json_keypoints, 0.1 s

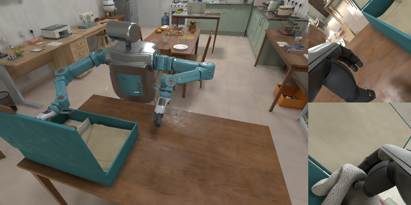R 769 -232 957, 75 0 -66, 66 0 75, 6, tips 10 39 122, 21 58 125, 4 61 126. L 482 332 951, 0 -1 -100, -100 0 0, 57, tips 15 -11 124, 21 -83 125, 4 -83 125. Base. Camera 1140 530 1592, -76 -26 -60, -31 95 -2
{"right": {"points": [679.5, -232.3, 1036.8, 760.7, -232.5, 947.4, 777.7, -232.4, 966.5], "thumb": [9.9, 39.1, 122.5], "index": [20.7, 57.9, 125.2], "middle": [4.1, 61.5, 125.8]}, "left": {"points": [482.5, 332.7, 1070.8, 444.1, 332.0, 950.8, 520.7, 331.7, 950.7], "thumb": [14.8, -11.1, 124.2], "index": [21.2, -82.7, 125.2], "middle": [3.8, -82.9, 125.2]}, "base": [0.0, 0.0, 0.000]}

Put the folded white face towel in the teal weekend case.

{"right": {"points": [690.3, -232.9, 1026.3, 774.8, -233.1, 940.6, 787.8, -233.1, 955.8], "thumb": [17.6, 58.1, 115.1], "index": [20.5, 44.6, 119.0], "middle": [4.4, 52.4, 121.7]}, "left": {"points": [482.3, 332.7, 1070.7, 443.6, 332.0, 950.8, 520.7, 331.7, 950.7], "thumb": [14.9, -11.2, 124.1], "index": [21.1, -82.1, 125.2], "middle": [3.8, -83.1, 125.2]}, "base": [0.0, 0.2, 0.000]}
